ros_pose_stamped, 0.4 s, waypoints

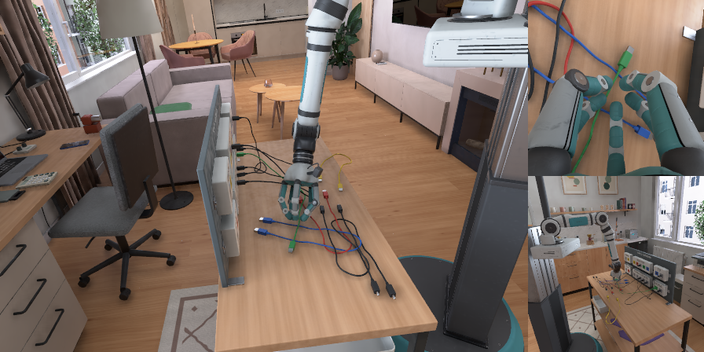R 421 408 858, -12 60 -79, 98 -5 -19, 25, tips 0 -20 146, 19 -6 146, 12 16 147, -12 17 147, -20 -7 146. Base. Camera 108 1088 1410, 45 -75 -48, -88 -47 -9
pose: {position: {x: 0.4207, y: 0.4079, z: 0.8585}, orientation: {x: -0.707, y: -0.628, z: -0.165, w: 0.280}}
gripper: {position: 0.0247}
thumb: {thumb_x: 0.0000, thumb_y: -0.0205, thumb_z: 0.1464}
index: {index_x: 0.0190, index_y: -0.0060, index_z: 0.1462}
middle: {middle_x: 0.0118, middle_y: 0.0161, middle_z: 0.1466}
ring: {ring_x: -0.0118, ring_y: 0.0169, ring_z: 0.1468}
little: {little_x: -0.0198, little_y: -0.0066, little_z: 0.1463}
base: {forward: 0.0000, left: 0.0000, turn_left: 0.000}

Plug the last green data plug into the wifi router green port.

pose: {position: {x: 0.4119, y: 0.4625, z: 0.8526}, orientation: {x: -0.707, y: -0.638, z: -0.152, w: 0.264}}
gripper: {position: 0.0434}
thumb: {thumb_x: 0.0000, thumb_y: -0.0298, thumb_z: 0.1463}
index: {index_x: 0.0283, index_y: -0.0091, index_z: 0.1462}
middle: {middle_x: 0.0170, middle_y: 0.0244, middle_z: 0.1466}
ring: {ring_x: -0.0170, ring_y: 0.0240, ring_z: 0.1468}
little: {little_x: -0.0280, little_y: -0.0096, little_z: 0.1463}
base: {forward: 0.0002, left: 0.0001, turn_left: 0.000}
